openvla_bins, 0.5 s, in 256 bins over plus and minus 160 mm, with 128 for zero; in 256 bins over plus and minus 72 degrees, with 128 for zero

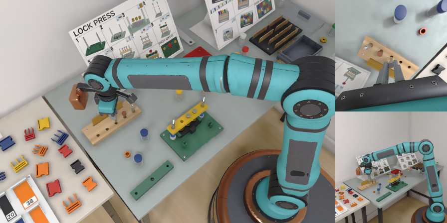R -191 9 1021, 0 54 84, -8 84 -53, 14. Camera 949, 0 -54 -84

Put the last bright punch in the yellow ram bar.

200 91 112 128 128 127 0
